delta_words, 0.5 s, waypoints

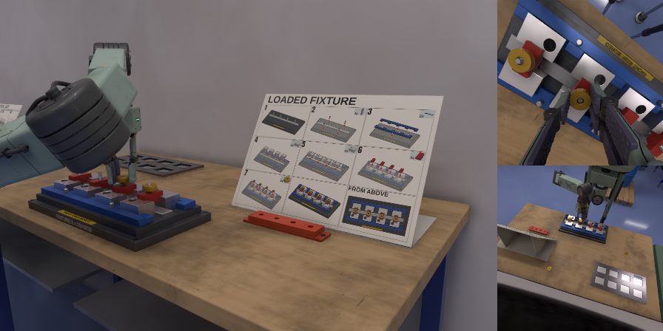R -281 202 838, 0 100 0, -100 0 6, 28. Base. Camera 1164, 0 22 98, 100 2 0

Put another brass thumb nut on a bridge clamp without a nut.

R down 2 cw 52 close 28
